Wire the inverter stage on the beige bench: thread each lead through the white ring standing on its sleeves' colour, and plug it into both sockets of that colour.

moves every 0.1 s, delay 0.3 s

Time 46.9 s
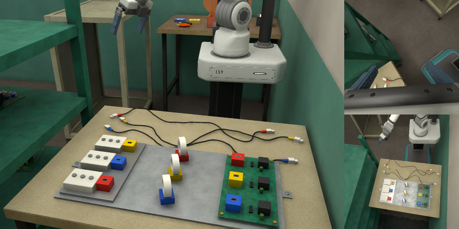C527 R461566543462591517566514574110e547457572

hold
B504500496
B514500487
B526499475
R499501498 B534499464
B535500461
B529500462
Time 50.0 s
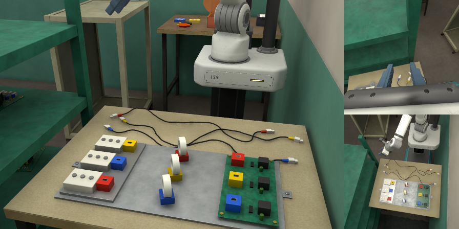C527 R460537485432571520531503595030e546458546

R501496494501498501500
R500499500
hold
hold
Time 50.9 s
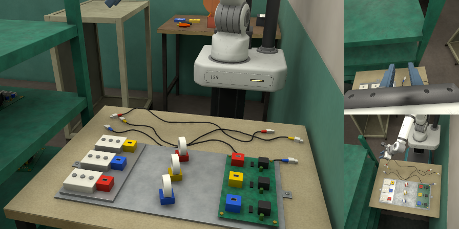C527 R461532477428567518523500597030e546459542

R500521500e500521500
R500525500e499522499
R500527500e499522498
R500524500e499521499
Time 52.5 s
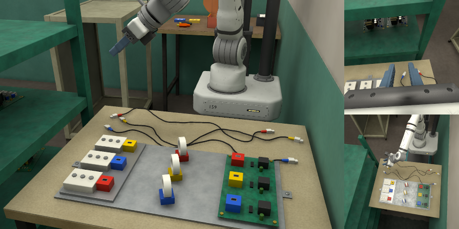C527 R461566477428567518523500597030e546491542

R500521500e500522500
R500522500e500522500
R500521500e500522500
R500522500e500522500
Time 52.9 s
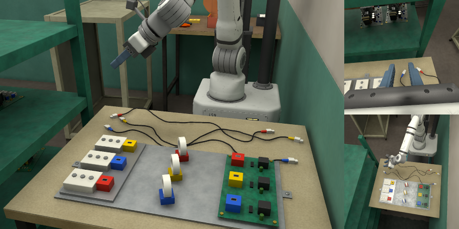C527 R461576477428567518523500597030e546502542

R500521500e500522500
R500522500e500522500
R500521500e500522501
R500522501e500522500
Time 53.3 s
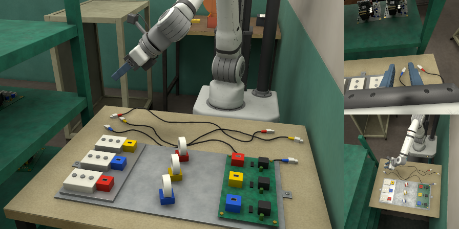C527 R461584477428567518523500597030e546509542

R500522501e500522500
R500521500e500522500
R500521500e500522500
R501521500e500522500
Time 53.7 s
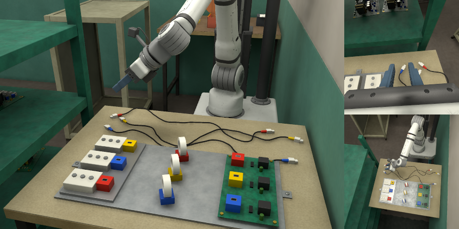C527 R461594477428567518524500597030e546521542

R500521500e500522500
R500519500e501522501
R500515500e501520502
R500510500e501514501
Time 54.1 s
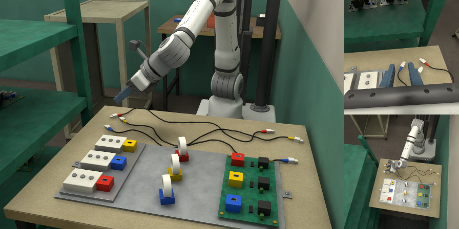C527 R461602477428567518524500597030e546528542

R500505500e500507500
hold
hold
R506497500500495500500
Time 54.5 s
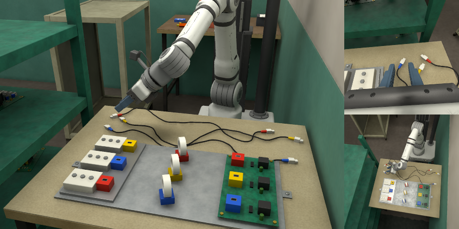C527 R461609477428567518523500597030e546536542

R513496500500490500490
R520501500500486500500
R522511499500483500500
R520522498500482500500
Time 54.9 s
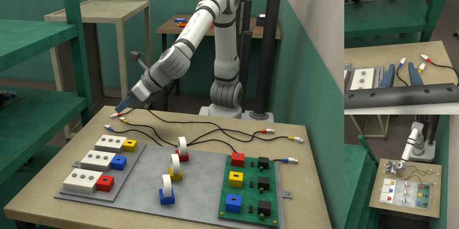C527 R462608477427567514519500598030e548535546

R514528498499482500500
R506529498500484499500
R501524499500487499500
R499514499
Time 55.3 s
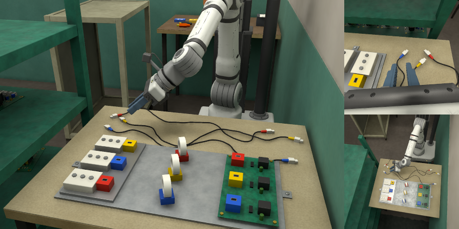C527 R470612477425566499499500600020e552534552

R500506500
hold
R500500500
R498500499
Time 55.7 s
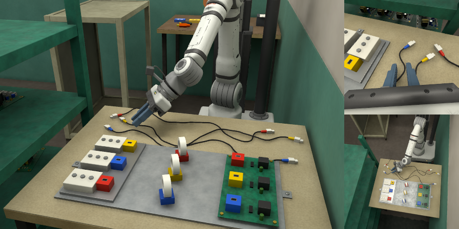C527 R471622476427567486481500598020e553533553

R492501498
R485503497
R481506497
R481507497
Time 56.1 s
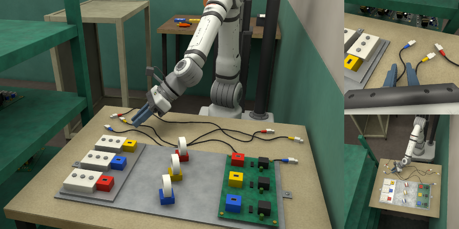C527 R471622476427567486481500598020e552533553

R487508498
R493510498
R497510499
R498508500
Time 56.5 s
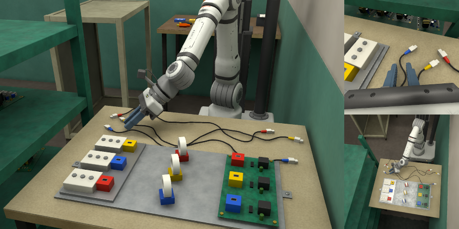C527 R464624475427567486481500598020e549534549

R499504500
R500503500
hold
hold
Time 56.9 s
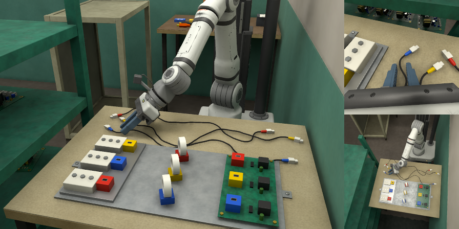C527 R462628474427567486481500598020e547535546

R500503500500500500480
hold
hold
hold
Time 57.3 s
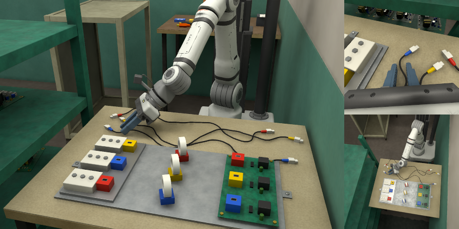C527 R462628474427567486481500598020e547535546

hold
hold
hold
hold
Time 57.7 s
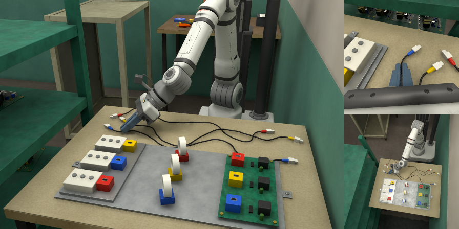C527 R462628474427566486481500598003e547535546

R508493496500500500500
R518483492501500502500
R530473487501500504500
R538472484501500505500
R544474481501500505500
R547478479500501505500
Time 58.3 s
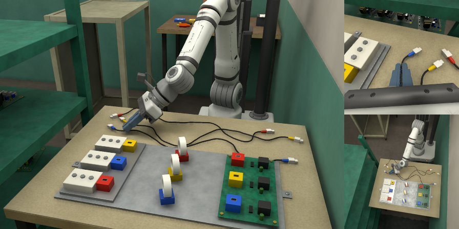C527 R465625473426566486481500598003e549535548

R547482477500501505500
R547484476500501505500
R547487475500500505500
R548488473499500505500
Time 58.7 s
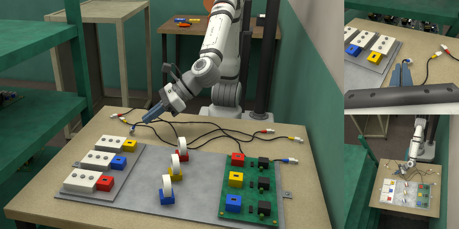C527 R483614465421560487482497598003e554534551

R546491471499501505500
R545492468499501505500
R542495464499501505500
R538496461499501504500
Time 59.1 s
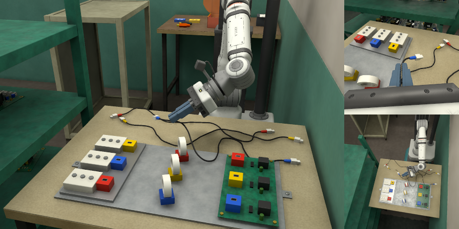C527 R503608455417554487483496598003e557534546

R532499456499501504500
R526501452498501504500
R516505449498500505500
R506507447498500505500
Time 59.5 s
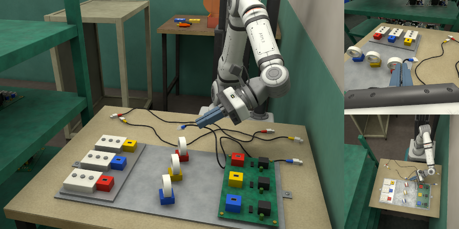C527 R522605438413548488485496599003e564540527

R495508447498500504500
R488509450498501503500
R482508459498501503500
R482508468498500503500
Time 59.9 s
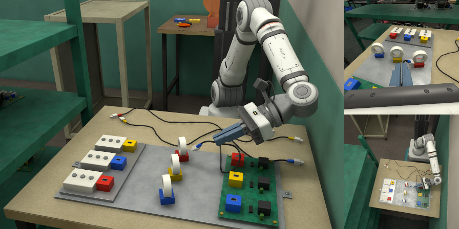C527 R528607420410542489486498599003e567548512

R488504483
R495501494
hold
hold
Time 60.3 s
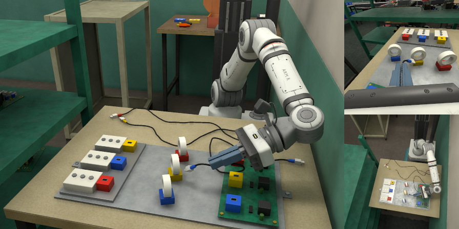C527 R522611402408538489488499599003e566559497

hold
R501500500502496501500
R502501499505491502500
R502501498508487503500
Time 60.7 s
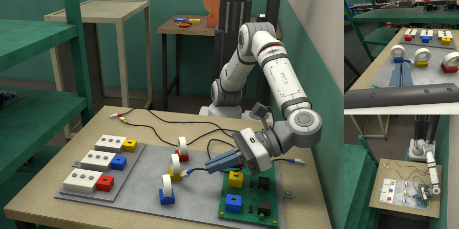C527 R521611400408538488487500599003e566560496

R502501497509484504500
R502501497510483504500
R502500498510483504500
R501501498510483504500
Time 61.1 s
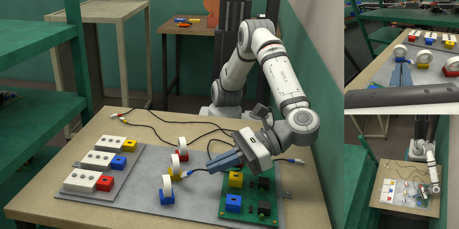C527 R522612400409536479474491596003e565556500

R500501499510482504500
R500500499510483505500
R500500499510483505500
R499501499510483504500
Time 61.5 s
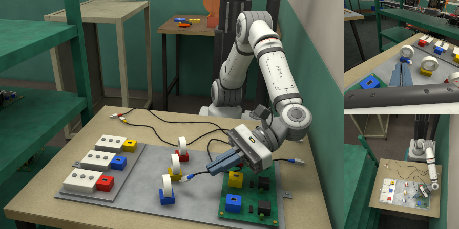C527 R522612399414535462453476585003e564551506

R498500500510483504500
R499499499510483504500
R499500499510483504500
R498499500509485503500
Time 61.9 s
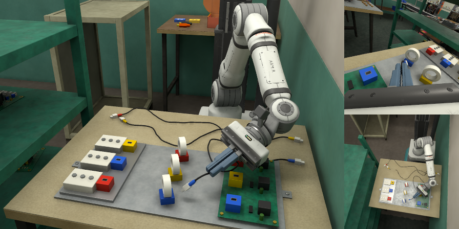C527 R522612398422536448438463569003e562548511

R498499500507489503500
R499499500504494502500
hold
hold
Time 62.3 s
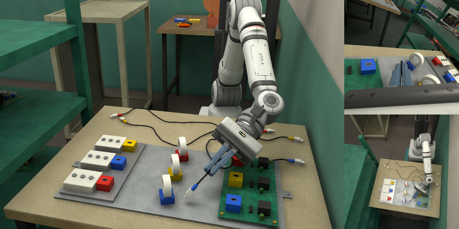C527 R522612398434539437426451546003e559544517

hold
hold
hold
R500500500497502499500
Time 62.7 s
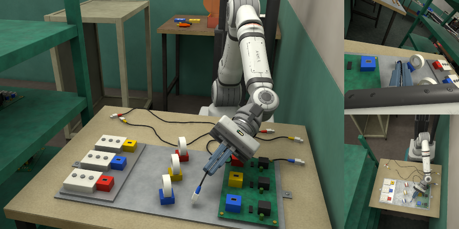C527 R521612398436541434425448540003e559544519

R499499500493505498500
R499499500490508497500
R500499500487510497500
R500499499486511497500
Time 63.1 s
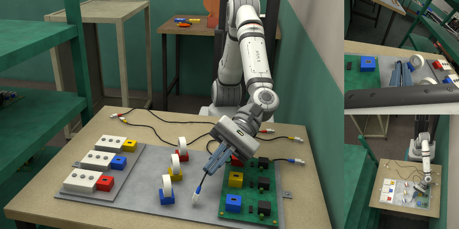C527 R521612398435539435425450543003e559544518

R499499499486511497500
R499499500486511496500
R500499500486511496500
R500499500486511497500
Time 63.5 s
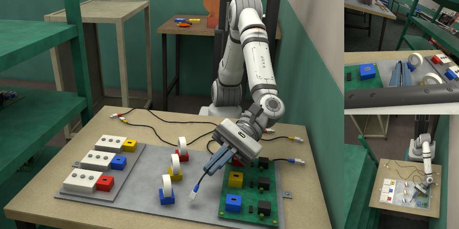C527 R521612398429532437430461559003e560545515

R499499501487511497500
R499499500487511497500
R499499500487510496500
R500500500488509497500
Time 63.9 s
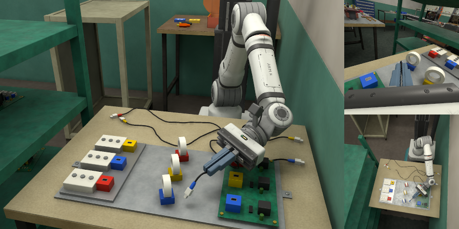C527 R521611398420523445440480578003e562549509

R500500501491507498500
R500500500495504499500
hold
hold
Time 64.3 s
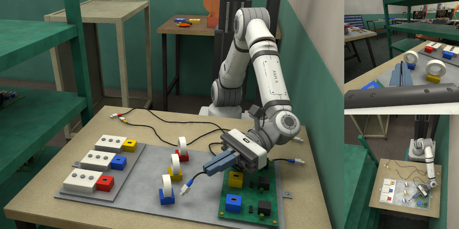C527 R521611398414518452451497587003e564552505

hold
hold
hold
hold
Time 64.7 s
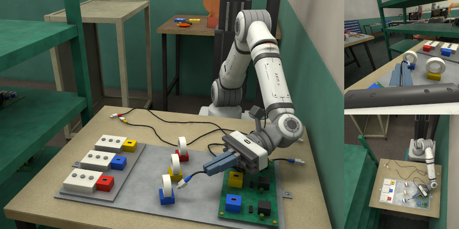C527 R520611398413518454453500588003e564552505

R495499498
R490498497
R487499496
R487500497
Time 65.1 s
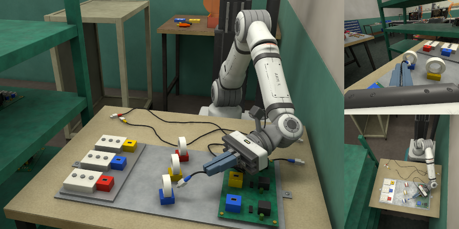C527 R520611398413518454453500588003e564552505

R487502498
R488504499500500499500
R490506500501501498500
R490507500501501497500
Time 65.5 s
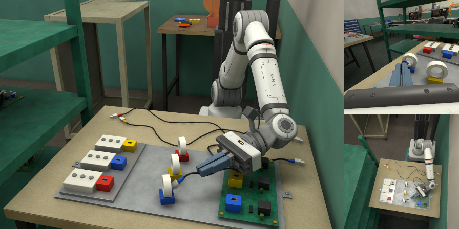C527 R516611397413518454453500588003e562553504

R489507500502501496500
R488506500503501495500
R488506499503502494500
R488505499502503494500
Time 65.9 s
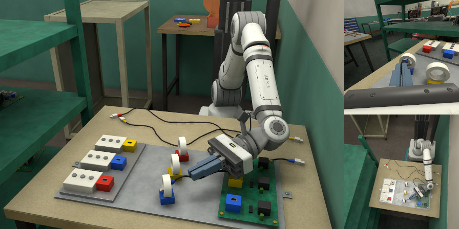C527 R511613396413520455454500589003e560553503

R489504498502503495500
R490504499503503495500
R492504499502504495500
R493504499502503496500
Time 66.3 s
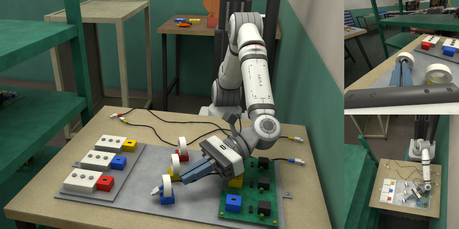C527 R506616396414529458457501590003e558554502

R496502500501502498500
hold
hold
hold
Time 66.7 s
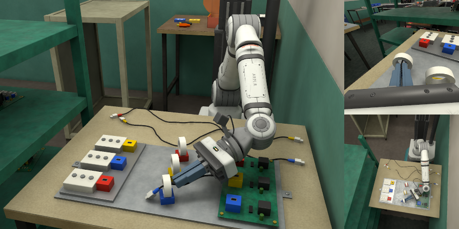C527 R502618395414536464461500592003e556556501

R500499500500500500519
hold
hold
R500500500
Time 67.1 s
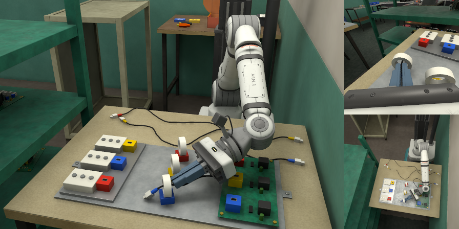C527 R502618395414536464462500592005e556556501

hold
hold
hold
hold
